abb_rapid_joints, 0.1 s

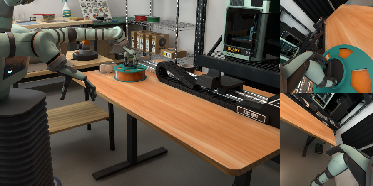R joints 111 103 -87 125 100 -64 60, 515 -297 933, -1 0 -100, 98 19 -1, 81, tips 13 -11 103, 17 87 105, 3 90 105. L joints 30 86 -10 69 127 -70 -19, 548 569 823, 0 0 -100, -93 36 0, 44, tips 13 -10 104, 18 -70 105, 4 -63 105. Torso joints 126. Base. Camera 834 -1156 1273, -12 93 -34, 99 13 0
T_ROB_R: MoveAbsJ [111.0,102.6,-87.1,125.2,100.0,-64.5,60.2], vmax, fine, tool0;
T_ROB_R: g_MoveTo 80.6;
T_ROB_R: Set_thumb [13.0,-10.7,103.2];
T_ROB_R: Set_index [17.4,87.4,104.8];
T_ROB_R: Set_middle [3.2,90.2,105.0];
T_ROB_L: MoveAbsJ [29.8,86.3,-9.9,69.2,127.2,-70.0,-19.3], vmax, fine, tool0;
T_ROB_L: g_MoveTo 44.0;
T_ROB_L: Set_thumb [13.5,-9.9,104.0];
T_ROB_L: Set_index [17.6,-69.6,104.6];
T_ROB_L: Set_middle [3.9,-63.4,104.7];
Set_torso [125.6];
Set_base [0.0,0.0,0.0];

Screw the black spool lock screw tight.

T_ROB_R: Set_thumb [13.5,-10.9,103.3];
T_ROB_R: Set_index [18.1,89.2,104.6];
T_ROB_L: g_MoveTo 42.5;
T_ROB_L: Set_thumb [12.9,-11.7,105.0];
T_ROB_L: Set_index [17.2,-67.3,105.1];
T_ROB_L: Set_middle [3.9,-65.9,104.9];
Set_base [-0.1,-0.1,0.0];
